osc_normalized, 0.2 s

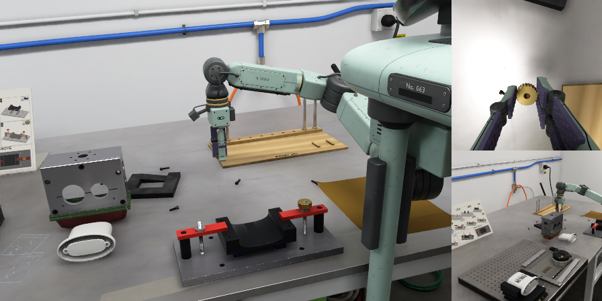R 653 312 85, 1 0 -100, 100 -6 1, 28. Base. Camera -461 563 516, 91 -22 -35, -25 -97 -6

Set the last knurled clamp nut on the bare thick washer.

[-0.329, 0.125, 0.060, 0.001, -0.003, 0.371, 0.70, 0.000, 0.000, 0.000]
